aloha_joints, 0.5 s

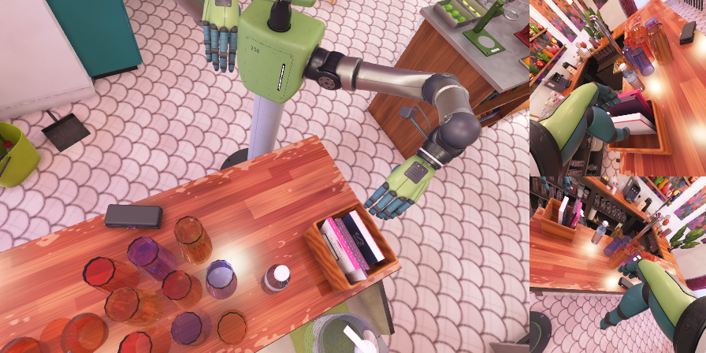R joints 144 23 -83 86 -66 92 -134, 391 0 415, 0 0 -100, 89 45 0, 96, tips 15 -12 123, 21 106 124, 4 106 125, -13 107 122, -28 104 102. L joints -14 112 39 81 120 -72 -11, 512 474 290, 13 -7 -99, -94 31 -15, 54, tips 15 -14 125, 21 -83 126, 4 -83 125, -12 -83 122, -27 -85 109. Camera 907 285 923, -44 -11 -89, -43 89 11
[-0.239, 1.959, 0.683, 1.410, 2.098, -1.253, -0.199, 0.56, 0.015, -0.014, 0.125, 0.021, -0.083, 0.126, 0.004, -0.083, 0.125, -0.012, -0.083, 0.122, -0.027, -0.085, 0.109, 2.517, 0.399, -1.441, 1.498, -1.148, 1.599, -2.340, 1.00, 0.015, -0.012, 0.123, 0.021, 0.106, 0.124, 0.004, 0.106, 0.125, -0.013, 0.107, 0.122, -0.028, 0.104, 0.102]

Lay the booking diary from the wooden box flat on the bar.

[-0.584, 2.026, 0.807, 1.065, 2.423, -1.283, -0.790, 0.59, 0.015, -0.011, 0.125, 0.021, -0.082, 0.126, 0.004, -0.083, 0.125, -0.012, -0.082, 0.122, -0.027, -0.085, 0.110, 2.517, 0.400, -1.440, 1.499, -1.147, 1.599, -2.340, 1.00, 0.015, -0.012, 0.123, 0.021, 0.106, 0.124, 0.004, 0.106, 0.125, -0.013, 0.107, 0.122, -0.028, 0.104, 0.102]
